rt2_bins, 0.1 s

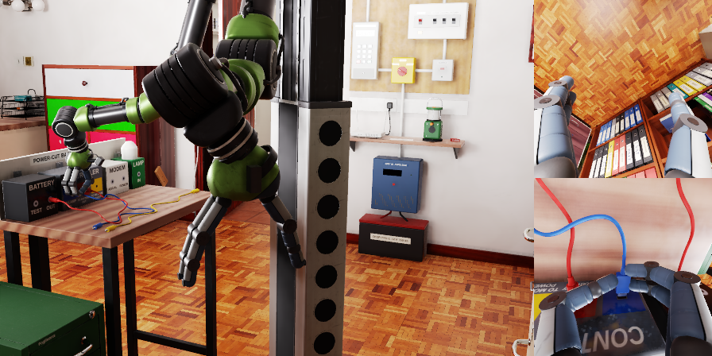R 440 -445 845, 10 12 -99, 60 78 16, 10, tips 0 -14 127, 12 11 130, -12 14 131. L 316 716 1007, 0 0 -100, -100 0 0, 126, tips 0 75 145, 12 -74 147, -12 -74 147. Base. Camera 550 1373 1261, -37 -91 -20, -93 37 1

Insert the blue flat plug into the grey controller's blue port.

0 130 126 128 128 128 128 255 128 128 128 128 128 128 128 128 128 128 128 128 128 128 128 0 128 128 128 128 128 128 128 128 128 128 128 128
